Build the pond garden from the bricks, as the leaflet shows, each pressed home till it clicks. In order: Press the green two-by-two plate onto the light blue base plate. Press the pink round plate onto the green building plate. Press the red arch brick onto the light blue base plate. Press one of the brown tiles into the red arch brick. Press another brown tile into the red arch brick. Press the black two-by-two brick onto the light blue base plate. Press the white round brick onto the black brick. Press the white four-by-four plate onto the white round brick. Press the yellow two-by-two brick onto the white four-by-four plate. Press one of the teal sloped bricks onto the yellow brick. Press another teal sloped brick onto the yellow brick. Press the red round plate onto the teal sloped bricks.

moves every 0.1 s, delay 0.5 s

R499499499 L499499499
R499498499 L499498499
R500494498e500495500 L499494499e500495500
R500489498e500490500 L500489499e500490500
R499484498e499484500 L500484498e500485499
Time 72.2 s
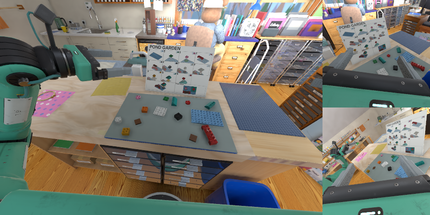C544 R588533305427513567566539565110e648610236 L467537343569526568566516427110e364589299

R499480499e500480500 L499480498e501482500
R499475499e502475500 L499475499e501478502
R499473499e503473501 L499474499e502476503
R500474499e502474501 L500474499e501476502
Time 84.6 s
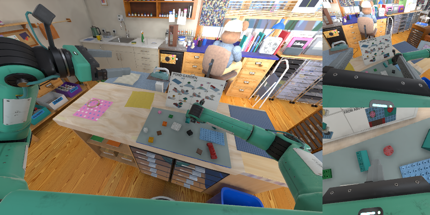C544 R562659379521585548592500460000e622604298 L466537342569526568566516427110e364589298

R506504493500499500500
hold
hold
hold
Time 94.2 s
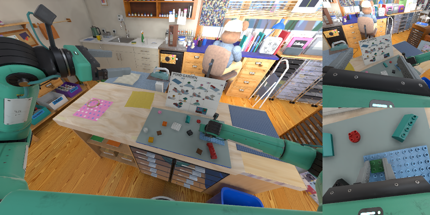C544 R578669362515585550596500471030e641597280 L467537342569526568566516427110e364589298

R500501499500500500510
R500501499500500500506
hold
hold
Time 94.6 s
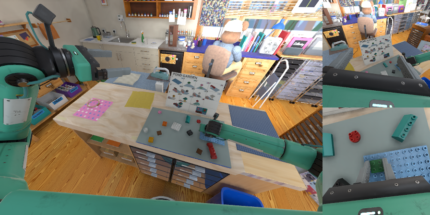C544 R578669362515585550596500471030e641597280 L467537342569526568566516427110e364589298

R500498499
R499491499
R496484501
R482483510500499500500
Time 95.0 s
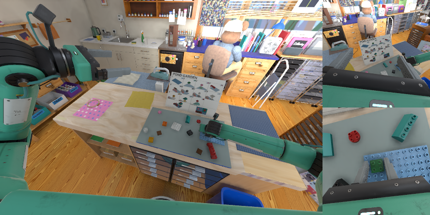C544 R578669362515585550596500470036e641597280 L467537342569526568566516427110e364589298

R466486520500497500500
R456490526500497499500e469507536
R452492528501497499511e464506538
R451495528501497500500e462507536
R453496526501497500500
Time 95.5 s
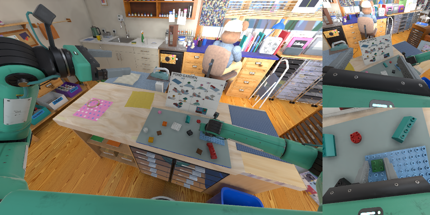C544 R577666362515585550596500471036e641596280 L467537342569526568566516427110e364589298

R453496526501497500500
R454497527500497500500
R454498527500496500500
R453499528501496501500
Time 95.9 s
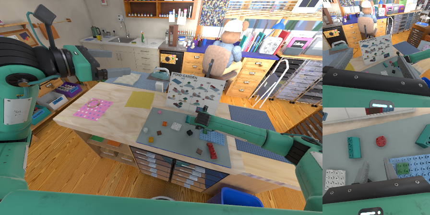C544 R560662372514585551597500475045e629599294 L467537342569526568566516427110e364589298

R453500527501497501500
R453500527501497500500e449497521
R454499527501497500500
R454500527501497500500
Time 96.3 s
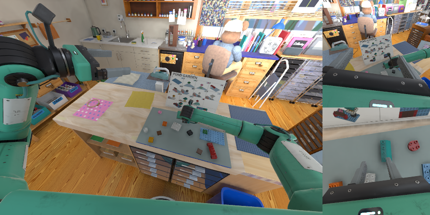C544 R540661384512585552598500479047e612602307 L467537342569526568566516427110e365589298

R457503524501497500500
R462503522501497501500
R473503516501498501500
R484503510501498500500
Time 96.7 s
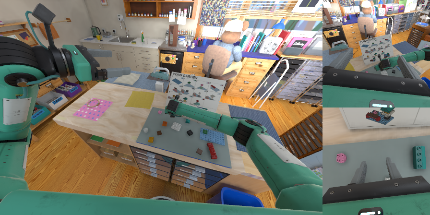C544 R520661396509585552599500484047e592602316 L467537342569526568566516427110e365589298

R495502504
R500500500
hold
hold
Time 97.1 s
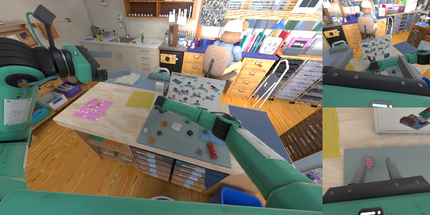C544 R501663408507585553599500488047e570601321 L467538342569526568566516427110e365589298

hold
hold
hold
R502499498
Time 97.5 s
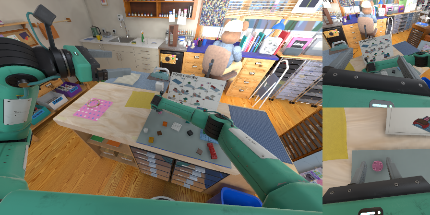C544 R497664411506584554599500490047e564600322 L467537342569526568566516427110e365589298

hold
hold
hold
R500504499
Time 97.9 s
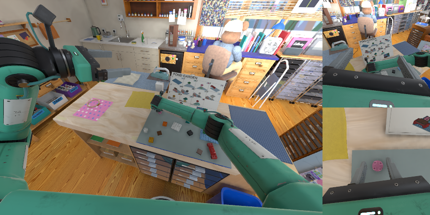C544 R496664411506584554599500490047e564600322 L467537342569526568566516427110e365589298

R500510499500499500500
R500513499
R501512499
R501509499
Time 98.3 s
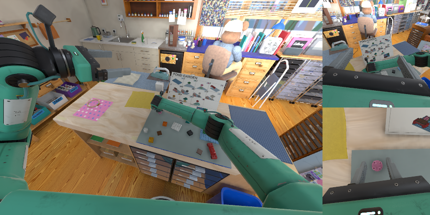C544 R497664410506584554599500490047e564600322 L467537342569526568566516427110e365589298

R502506499
hold
hold
R501499499500500501460
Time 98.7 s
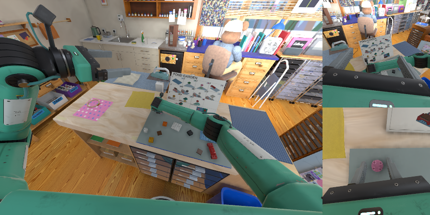C544 R496669410505584554600500491047e562602321 L467538342569526568566516427110e365589298

R501499499500500501460
R501499498500500500460
R501498498500500500469
R501497498
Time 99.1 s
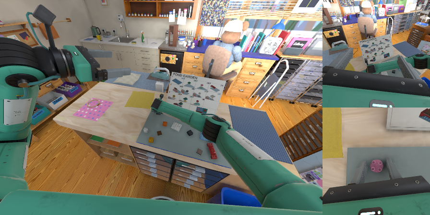C544 R496671411506584554600500491047e561603321 L467537342569526568566516427110e365589298

R504492497
R509486494
R522483487500499500500
R535484478
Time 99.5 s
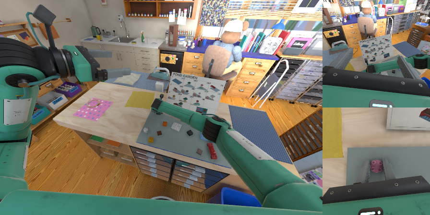C544 R496671410505584554600500491030e562603320 L467537342569526568566516427110e365589298

R545486473500499500500
R547490471500499500500
R548492471
R547494471499499500500
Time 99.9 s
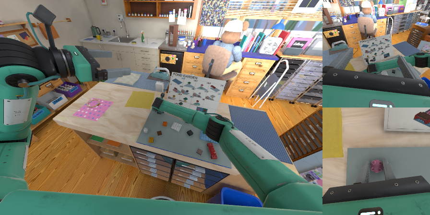C544 R499668409505584554600500491030e565602321 L467538342569526568566516427110e365589298

R547495470
R548496470500499500500e549493478
R549497470
R549498471500499500500
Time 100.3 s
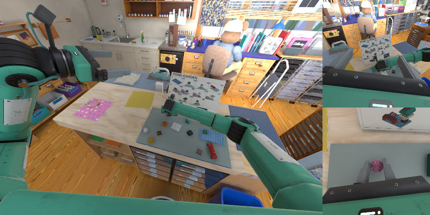C544 R517662398504584554600500492030e588602317 L467537342569526568566516426110e365589298

R548499470
R548500470500499499500
R548501471
R547503471499499500500e537485465
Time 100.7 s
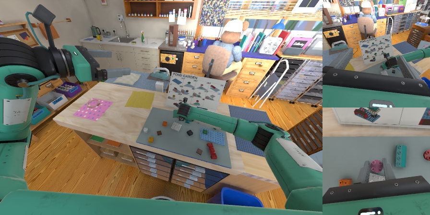C544 R537660386503584554600500494030e611601308 L467537342569526568566516427110e365589298

R545504473
R539506476500499500500
R527507482
R516507489
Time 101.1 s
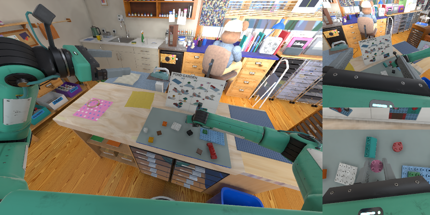C544 R557660374503584554600500495030e630598295 L467537342569526568566516427110e364589298

R507505495
hold
hold
hold
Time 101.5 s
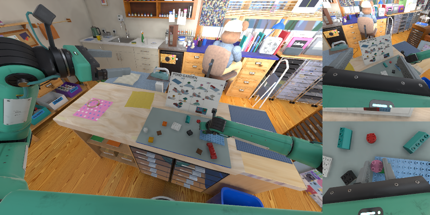C544 R575662363502584554600500496030e644592280 L466537342569526568566516427110e364589298

hold
hold
R499499500
hold
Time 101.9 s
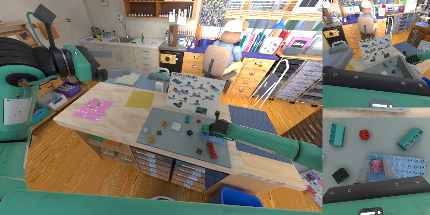C544 R578664361502584554600500496030e646592276 L467537342569526568566516427110e364589298

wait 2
R500502499
R501505500
R500506500
R500505500
R500505499
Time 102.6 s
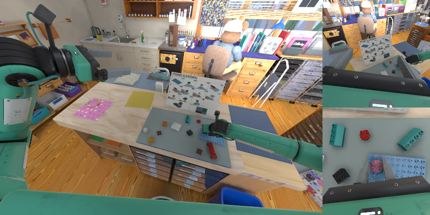C544 R577664361502584554600500496030e646592276 L467537342569526568566516427110e364589298

R500505499
R500507498
R500508498
hold
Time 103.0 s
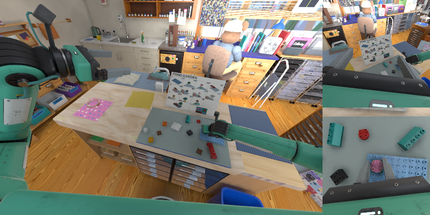C544 R577666362502584554600500496030e646593276 L467537342569526568566516427110e364589298

hold
R500501498
R500497498
R500496498
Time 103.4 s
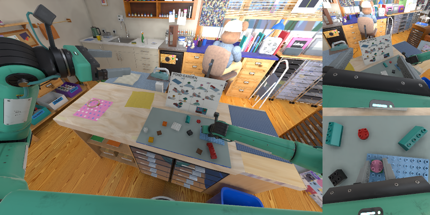C544 R578668362502584555600500496030e646593276 L467537342569526568566516427110e364589299

R499496499
hold
hold
R500499499
hold
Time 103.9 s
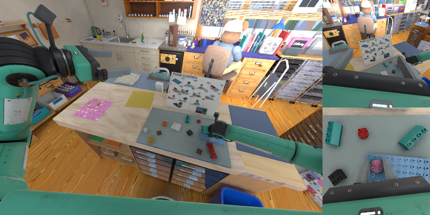C544 R578667362502584554600500496030e645593276 L467537342569526568566516427110e364589298

R500500499
R500501499500501500510
R500501499500501500506
R500500499500500500500
hold
R500498498
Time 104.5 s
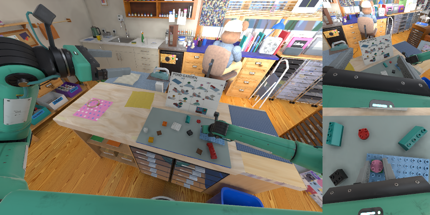C544 R577667362502584554600500496030e645593276 L467537342569526568566516427110e364589298

R500491498e501494503
R500484495
R500483479499499500500
R501486460497498500500
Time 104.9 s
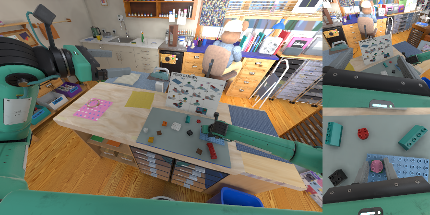C544 R577667362502584554600500496036e645594276 L467537342569526568566516427110e364589298

R501492448497498500500
R501498446497498500511e514489475
R501504448497498500500
R501507454497498500500
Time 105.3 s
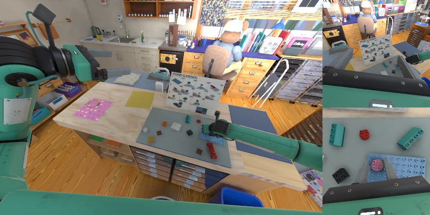C544 R577663360502584554600500496036e646591276 L467537342569526568566516427110e364589298

R500509467497499500500
R500507480
R500505491
hold
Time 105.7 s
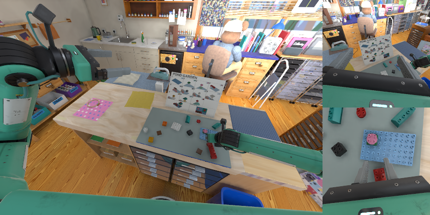C544 R578660339500587550600500499046e652587266 L467537342569526568566516427110e364589299

hold
hold
R499503498500499500500
R499507498500498500500
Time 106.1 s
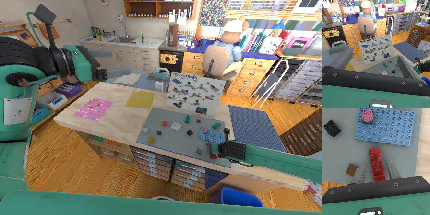C544 R578664327500588548600500500047e655586259 L467537342569526568566516427110e364589299

R500509498
R500509499
R500507499
R500504499
R500501499
